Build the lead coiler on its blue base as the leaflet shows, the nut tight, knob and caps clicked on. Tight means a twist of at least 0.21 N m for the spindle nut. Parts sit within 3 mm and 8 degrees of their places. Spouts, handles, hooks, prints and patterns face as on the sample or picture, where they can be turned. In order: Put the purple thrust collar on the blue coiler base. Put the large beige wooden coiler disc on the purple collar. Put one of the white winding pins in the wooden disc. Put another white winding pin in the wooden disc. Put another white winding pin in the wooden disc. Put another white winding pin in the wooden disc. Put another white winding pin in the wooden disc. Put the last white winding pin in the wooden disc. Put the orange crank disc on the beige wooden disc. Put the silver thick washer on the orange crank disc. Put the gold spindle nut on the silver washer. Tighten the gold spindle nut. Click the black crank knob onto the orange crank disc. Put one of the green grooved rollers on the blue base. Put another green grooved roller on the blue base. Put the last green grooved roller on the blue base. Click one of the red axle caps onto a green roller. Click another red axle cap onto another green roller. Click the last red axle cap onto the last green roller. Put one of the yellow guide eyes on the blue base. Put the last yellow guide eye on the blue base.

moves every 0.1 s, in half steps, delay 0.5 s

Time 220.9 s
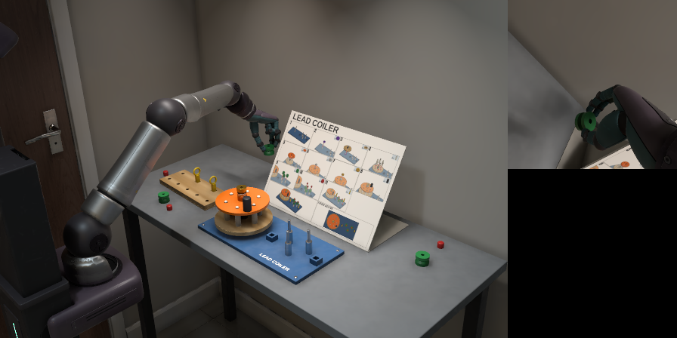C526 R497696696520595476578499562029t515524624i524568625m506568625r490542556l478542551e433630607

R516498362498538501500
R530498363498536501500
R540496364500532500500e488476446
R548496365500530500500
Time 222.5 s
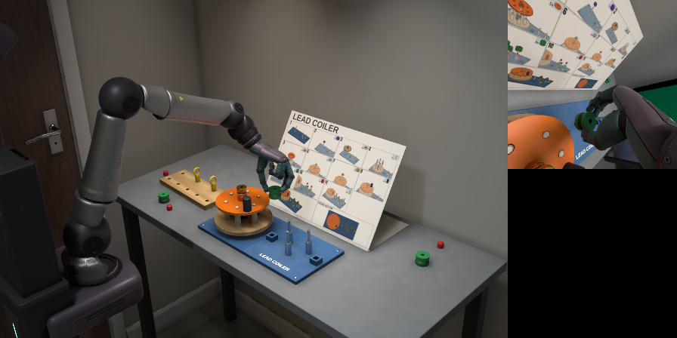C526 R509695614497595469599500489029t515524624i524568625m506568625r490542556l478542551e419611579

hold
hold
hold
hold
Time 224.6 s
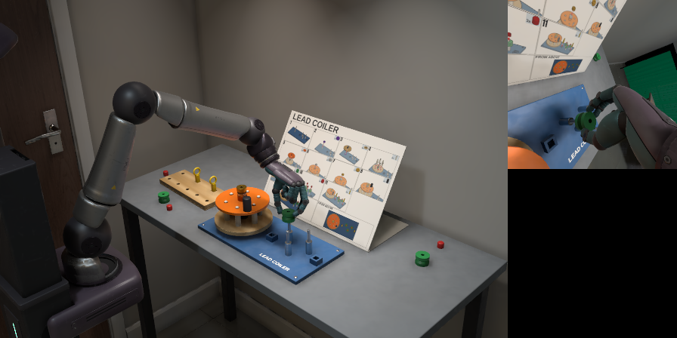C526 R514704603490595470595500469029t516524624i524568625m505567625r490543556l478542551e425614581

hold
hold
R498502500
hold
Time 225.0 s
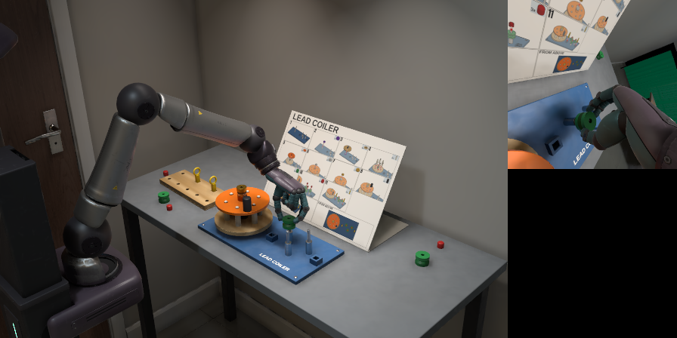C526 R514711603490595470595500469029t515524624i523568625m505568625r490543556l478542551e428616582

hold
Rt500507499i500496499m500496499
Rt501500500i500499500m500499500
Rt500498500i500502500m500502500
Rt500496500i500504500m500504500
Rt500494500i500507500m500507500r500499502l500499501
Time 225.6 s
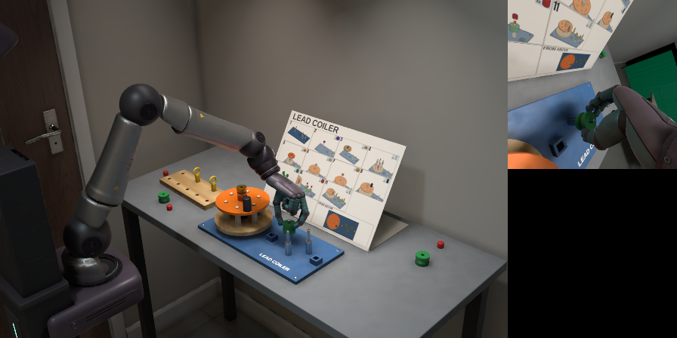C526 R514712603491595470595500469029t515524624i523568625m505568625r490543556l478542551e428616583

Rt500496500i500506500m501507500r500500504l501497503
Rm501504500r500499504l500499504
Ri500501500r501497504l501499503
R499488498m500499500r501498504l501500506
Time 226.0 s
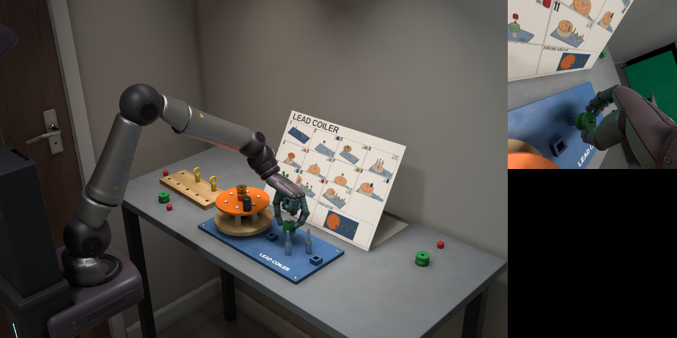C526 R514712603490595470595500469035t515521624i524571625m505571625r490543556l478542551e428616583

R499470498r500498504
R493444503502500499500t500497500i500503500m500503500r500500502
R483420510507500497500r500500502
R463406526509500496500i500503500
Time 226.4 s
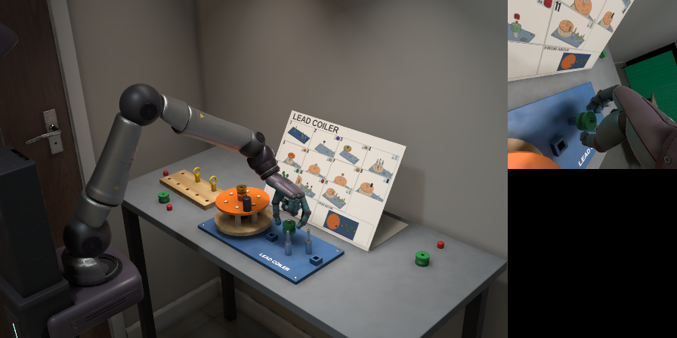C526 R514712603490595470595500469044t515518624i524576626m506577625r490540561l478540555e428616583

R439408543511500496500r500500502
R416420561511500496500
R401438571511500496500
R393454580509500498500
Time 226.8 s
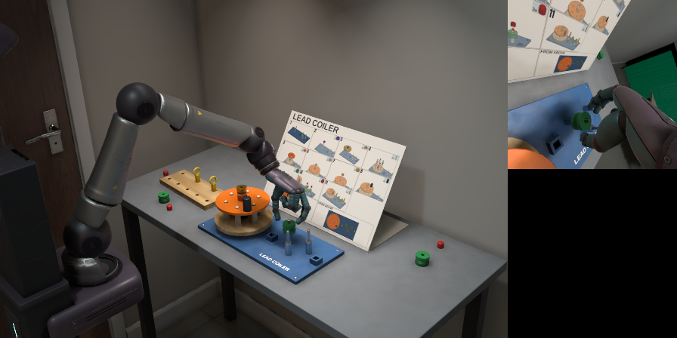C526 R513703604491596472595500469048t515515624i524578626m506579626r490540565l479539559e425614581

R389468581507500497500
R388476583506500499500
R388482585506500499500
R388486585506500499500
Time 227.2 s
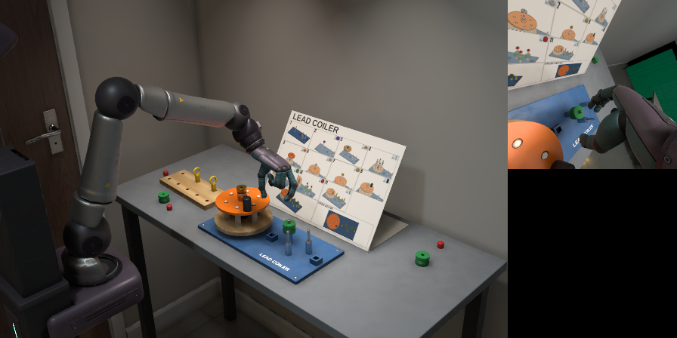C526 R499690614494597478595499469050t515515624i524579626m506579626r490540566l479540559e413609578

R386492584506500499500
R386496582506500499500e494500509
R386500582506500499500
R388502583506500499500
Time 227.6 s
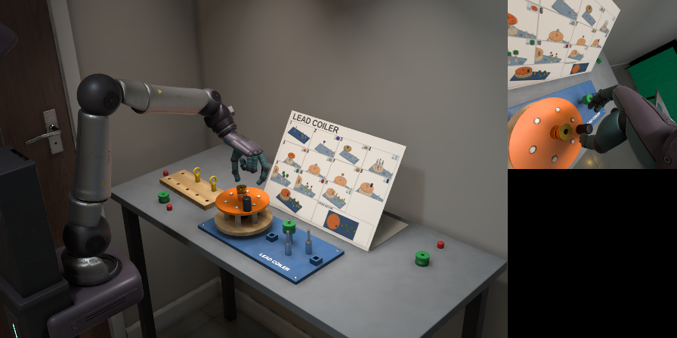C526 R481686629495598482595499469050t515515624i524579626m506579626r490540566l479540559e405607577

R388506585506500499500
R388512585506500499500
R388518583507500497500
R389526581507500497500
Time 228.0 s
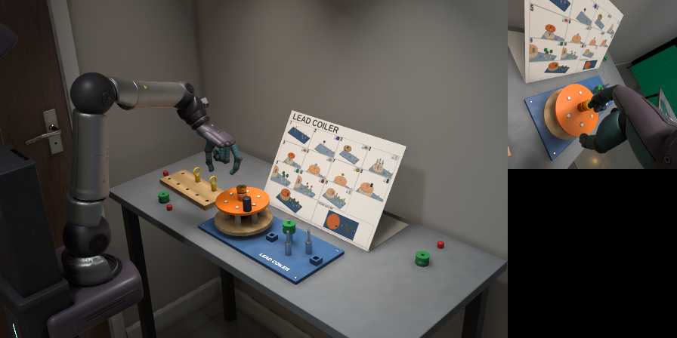C526 R462686643496599485595499469050t515515624i524579626m506579626r490540566l479540559e403607578

R391534579509500498500
R394548576509500498500
R401562571511498498500
R412580562511498498500
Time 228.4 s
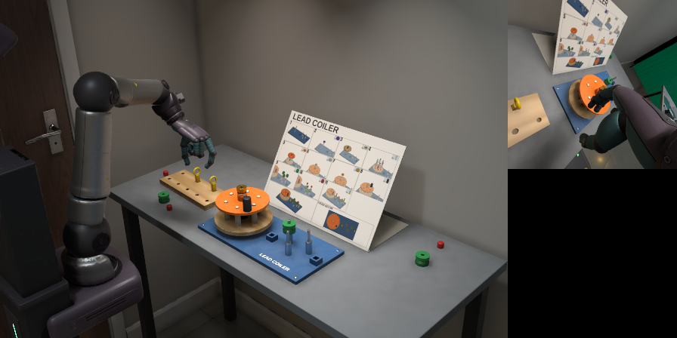C526 R443688657497599488595499469050t515515624i524579626m506579626r490540566l479540559e404608585

R429598551511500498500e508534572
R449602535511500498500
R469592519509500498500
R484564507
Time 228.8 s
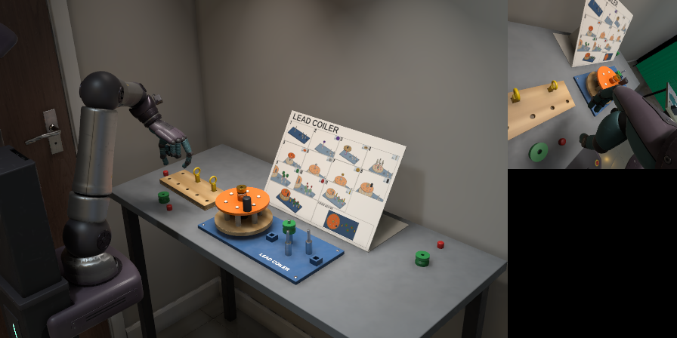C526 R426697670499600493595499470050t515515624i524579626m506579626r490540566l479540559e404612596

R494536499504500499500
hold
hold
hold
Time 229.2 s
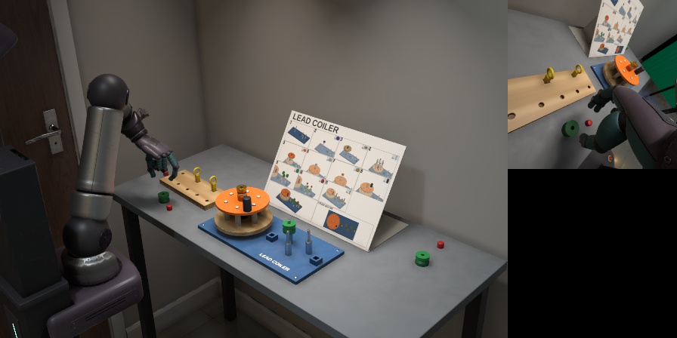C526 R418711676500600498595500470050t515515624i524579626m506579626r490540566l479540559e405617607

hold
hold
hold
R501496496
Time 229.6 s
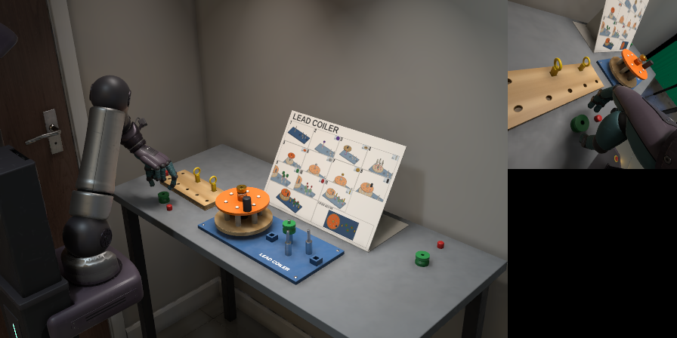C526 R417716676500600500595500470050t515515624i524579626m506579626r490540566l479540559e405618608

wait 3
R503518497
R503536497t500505500i500495500m500495500
R503550497
R501546496t500505500i500495500m500495500
R501530496t500504500i500494500m500495500
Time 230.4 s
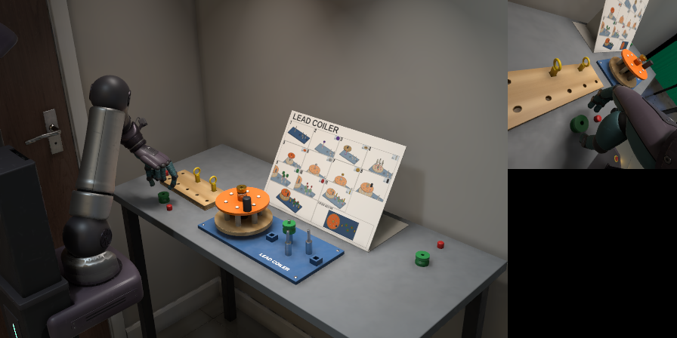C526 R417716676500600500595500470050t515515624i524579626m506579626r490540566l479540559e405618608

R501514496t500504500i500494500m500495500
Rt500504500i500494500m500495500
Rt500504500i500494500m500494500
Rt500499500i500499500m500494500
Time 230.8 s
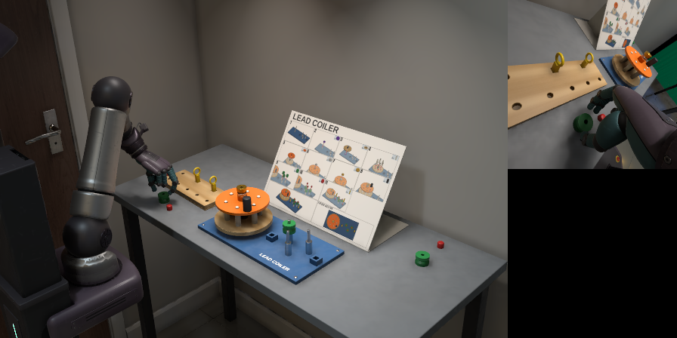C526 R417722676500600500595500470041t515519624i524575626m506575626r490540566l479540559e406620611

Rt500501500i500498500m500499500
Rt501508499i499497499m500498499r500501499l500500499
Rt501515497i499494498m500497498r500500497l500500497
Rt502517496i499493498m500494497
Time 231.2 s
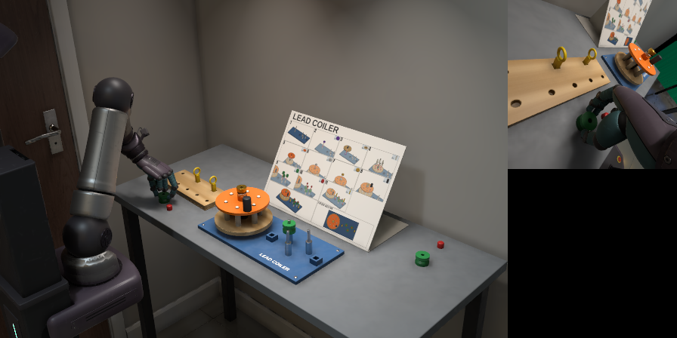C526 R418724676500600500595500470032t515522624i524568626m506569626r490540566l479540559e406620612

Rt501515496i499492498r500500497
Rt501515497i499491498m500492498r500500497l501501498
Rl501501498
R500488498r500500497l500501498
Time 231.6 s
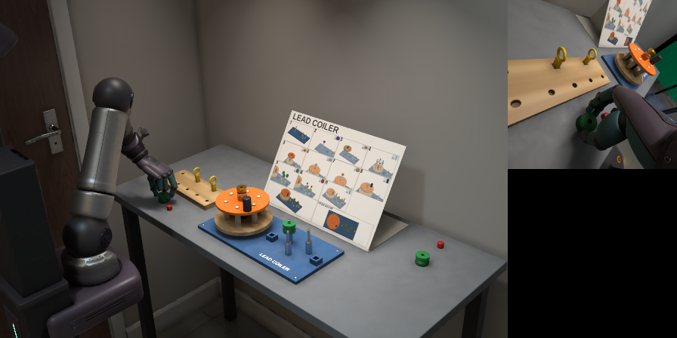C526 R418724676500600500595500470030t515523625i524568626m506568626r490540565l479540558e406620612

R500472498
R503444497t502516496r500500497l500500498
R508412492e496472454
R521388482r499501498l500501498e497464436
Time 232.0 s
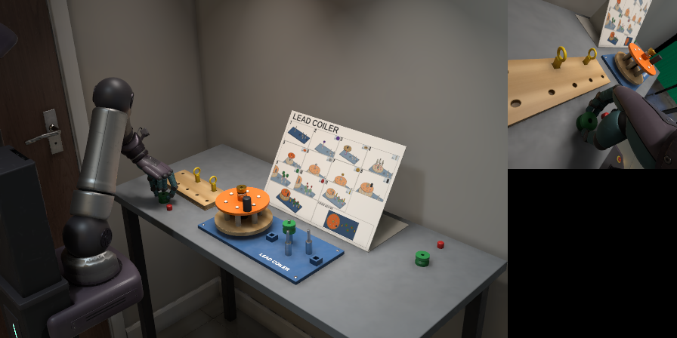C526 R418724676500600500595500470029t514523624i524567625m507568626r491540561l479540555e406620612

R534378469
R550382454
R565392443r500501499l500500499
R579408432
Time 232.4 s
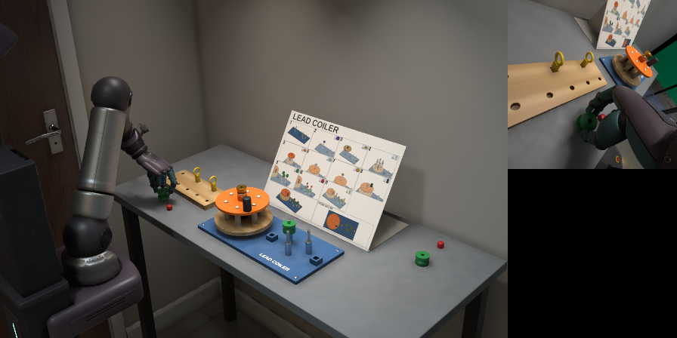C526 R418717676500600500595500470029t514523624i524567625m507567626r491540558l479541553e405618608

R589422424
R597438418m499493497r500501499
R600450414
R605460411
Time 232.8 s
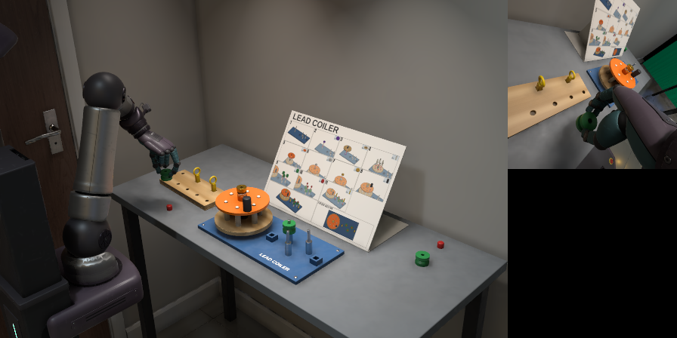C526 R427696669500600500595500470029t514523624i524567625m507567626r490541557l478542552e404611594

R605468410
R608476408
R608484408
R608488408
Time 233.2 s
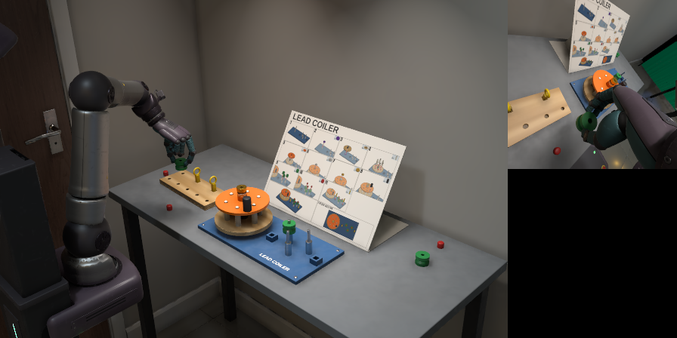C526 R443686656500600500595500470029t514523624i524567625m506567625r490542556l478542551e400607580

R608492408
R608496408
R608498408
R608502408
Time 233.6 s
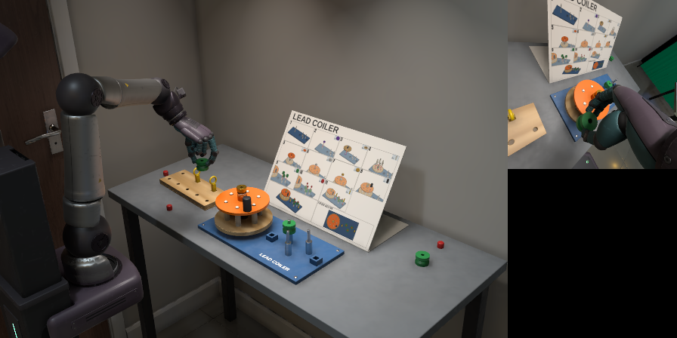C526 R459682643500600500595500470029t514523624i524567625m506567625r490542556l478542551e396605572

R610504408
R610506408
R608508408
R608512408500500498500
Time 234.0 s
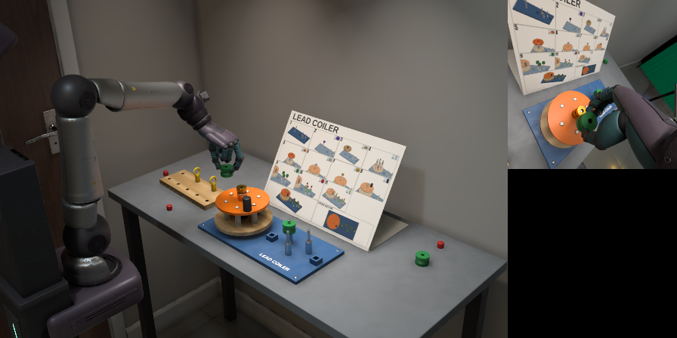C526 R479681627500600500595500470029t514523624i524567625m506567625r490542556l478542551e395605569

R606516408
R605524410
R605532411e570516500
R598546416
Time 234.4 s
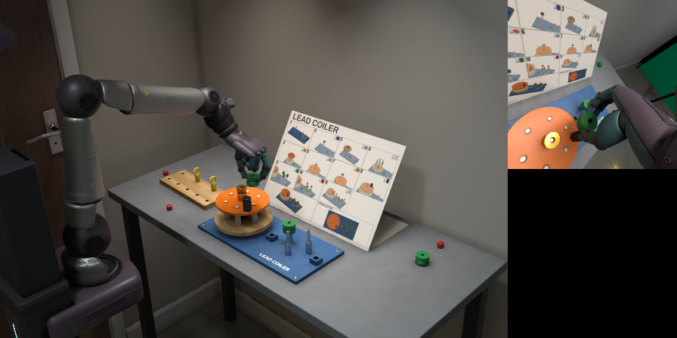C526 R495683614499600500595500470029t514524624i524567625m506567625r490542556l478542551e399605570

R587562426
R565572443
R537570465
R516552483
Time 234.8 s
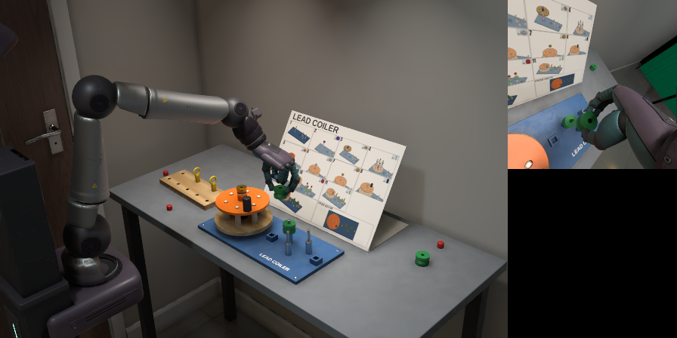C526 R513686599500600500595500470029t514524624i524567625m506567625r490542556l478542551e409607572

hold
R498512500
R498502500
hold
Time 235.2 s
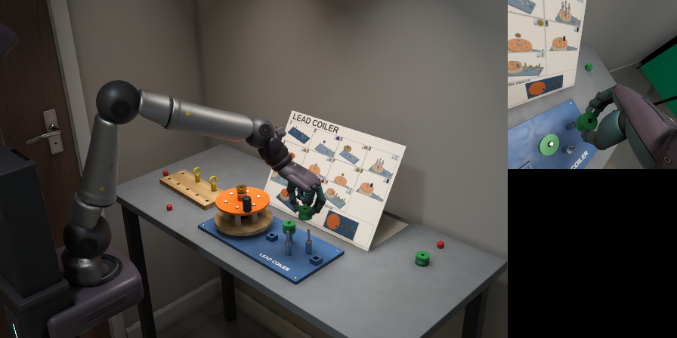C526 R526699589500600500595500470029t514524624i524567625m506567625r490542556l478542551e420611572

hold
hold
hold
R498498500
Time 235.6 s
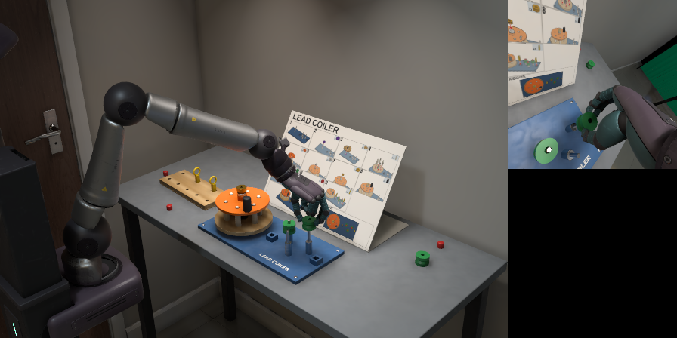C526 R527701589500600500595500470029t514524624i524567625m506567625r490542556l478542551e422612573

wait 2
R496502501
R496504501
R496506501
R498506500
R498510500
R498512500
R498520500
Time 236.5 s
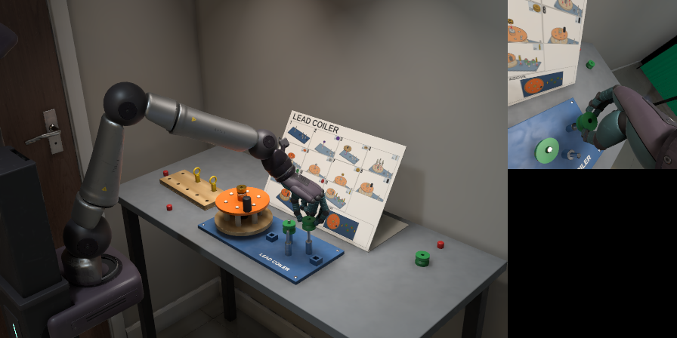C526 R526702589500600500595500470029t514524624i524567625m506567625r490542556l478542551e422612573

R498528500
R498536500
R498540500
R498536500
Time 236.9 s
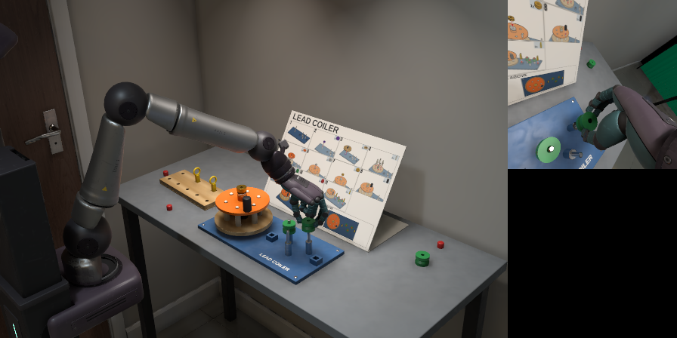C526 R526703589500600500595500470029t514524624i524567625m506567625r490542556l478542551e422612573

R498526500
R498514500
R498506500
R498502500
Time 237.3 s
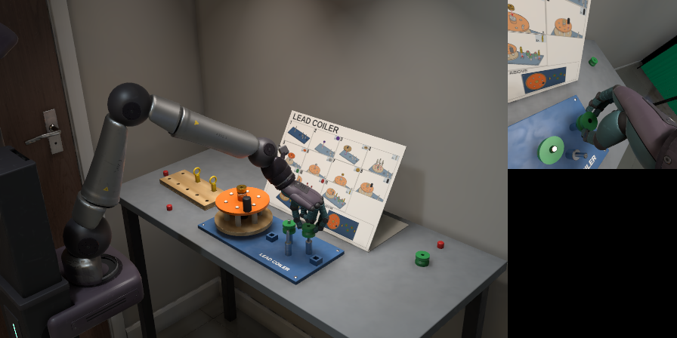C526 R526709589500600500595500470029t514524624i524567626m506568625r490542556l478542551e424613575

hold
hold
Rt501508499i499495499m500496499
Rt500499500i500499500m500499500
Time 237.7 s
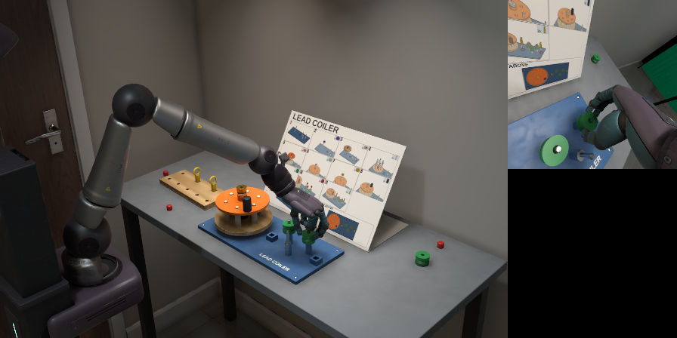C526 R526712589500600500595500470029t514524624i524567626m506568625r490542556l478542551e426614576

Rt500498500i500502500m500502500
Rt500496500i500504500m500504500
Rt500494500i500509500m500508500r500499502l500499501
Rt501495500m500508500r500497503l500499504
Rt501498500i500504500m500504500r500499506l500499503
Rr500499504l501499505
R499486498r500500504l500500503
R499466498l500500503
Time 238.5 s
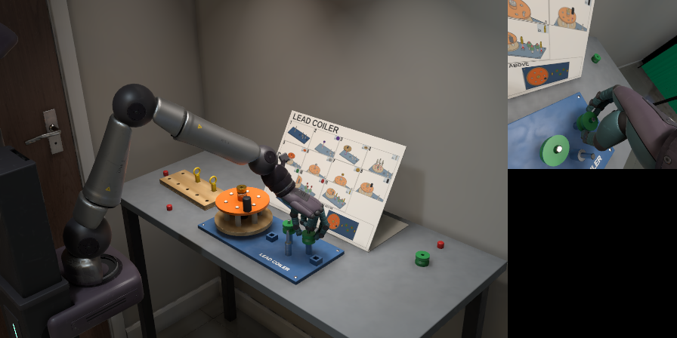C526 R526712589500600500595500470038t514519624i524572626m506572626r490542556l478541551e426614576

R498446500r500500502l500500502
R498436500r500500502
R498444500r500500502
R499464498r500500502l501500501
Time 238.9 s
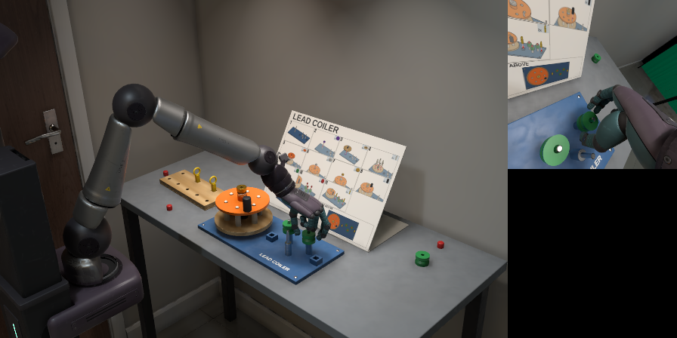C526 R526712589500600500595500470044t515517624i524576626m506576626r490540563l478540557e426614576

hold
Rl500499501
Rl500499501
hold
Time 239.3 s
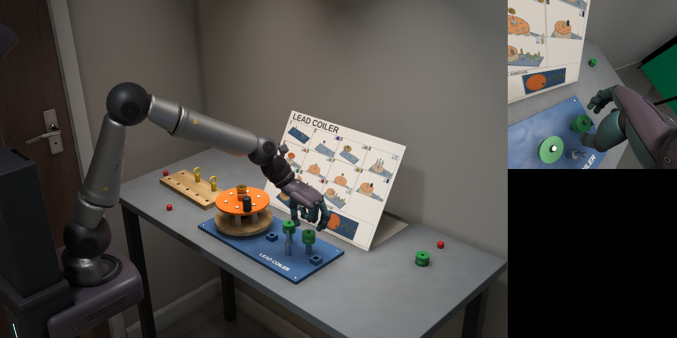C526 R526703589500600500595500470044t515517624i524576626m506576626r490540565l478540558e422612574

B500499500
B502493500
B505482500
B509469500
B512457500
B515447500
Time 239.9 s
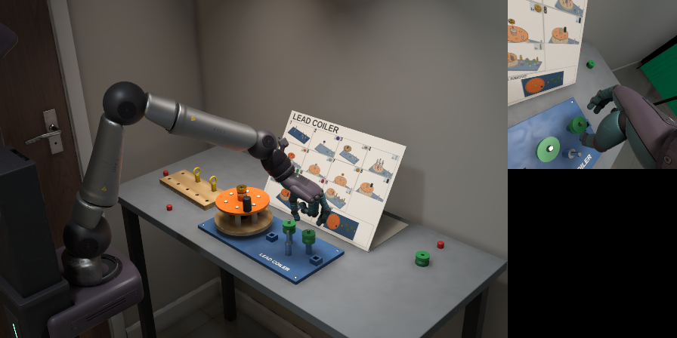C526 R526701589500600500595500470044t515517624i524576626m506576626r490540566l479539560e421611573

B516441499
B517437499
B518436499
B518438500
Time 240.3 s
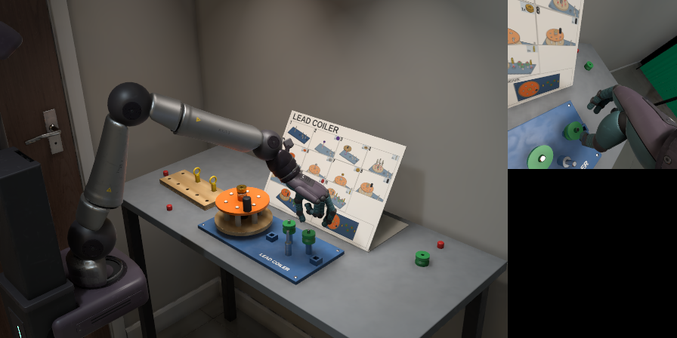C526 R536701583500600500595500470044t515517624i524576626m506576626r490540566l479539560e431612567

B516443500
B514451500
B511461500
B508473500
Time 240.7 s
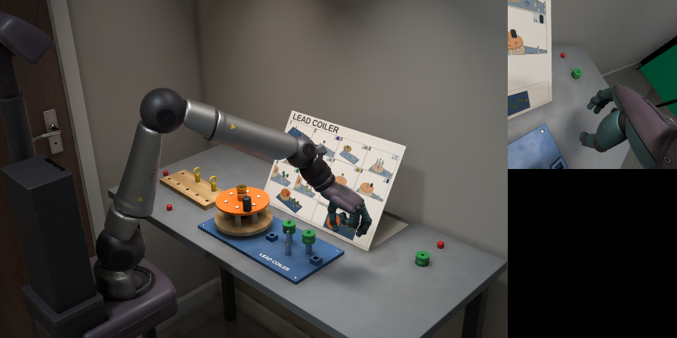C526 R558701569500600500595500469044t515517624i524576626m506576626r490540566l479539560e454611553

B504486500
hold
hold
hold
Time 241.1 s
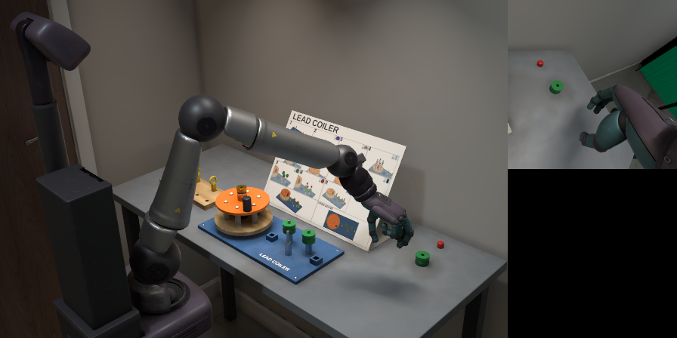C526 R576701558500600500595500469044t515517624i524576626m506576626r490540566l479539560e472611541

hold
hold
hold
hold
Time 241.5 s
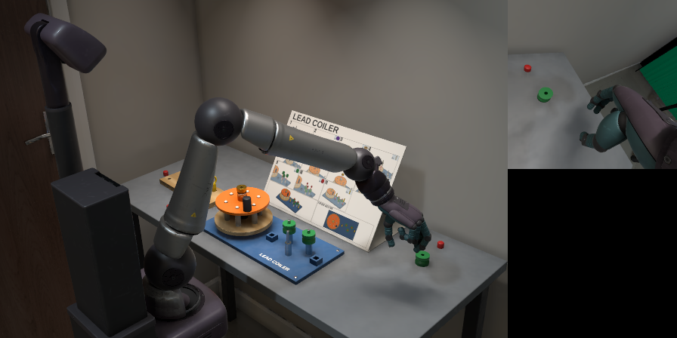C526 R580701555500600500595500470044t515517624i524576626m506576626r490540566l479539560e475611539

Rt500499500i500501500m501501500
R501492502500492500500t500497500i500503500m501503500
R506488508500484500500
R525494526500472500500
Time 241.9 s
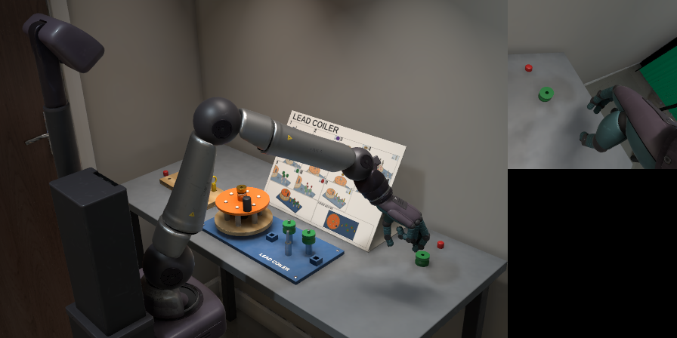C526 R580701555500600500595500469044t515517624i524576626m506576626r490540566l479539560e475611539

R544508547500462500500
R566532571500458500500
R576548581500456500500
R575562583500456500500
